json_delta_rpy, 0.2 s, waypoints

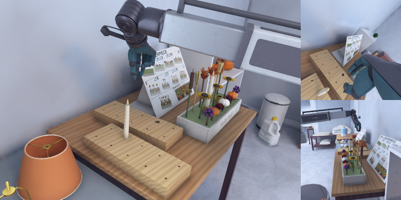R 688 -220 292, 0 -1 -100, -15 -99 1, 30, tips 15 25 122, 24 70 123, 7 70 123, -9 31 79, -18 32 70. Base. Camera 509 574 579, 14 -89 -42, -98 -19 9

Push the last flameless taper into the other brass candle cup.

{"arm": {"position": {"x": 22.2, "y": 19.8, "z": -23.1}, "rotation": {"roll": 0.1, "pitch": -0.4, "yaw": 0.5}, "thumb": {"thumb_x": 0.1, "thumb_y": -0.5, "thumb_z": 0.0}, "index": {"index_x": 0.0, "index_y": -0.4, "index_z": 0.0}, "middle": {"middle_x": 0.0, "middle_y": 0.1, "middle_z": 0.0}, "ring": {"ring_x": 0.0, "ring_y": -0.2, "ring_z": -0.4}, "little": {"little_x": 0.4, "little_y": 0.3, "little_z": 0.6}}, "base": {"forward": -0.2, "left": 0.1, "turn_left": 0.0}}
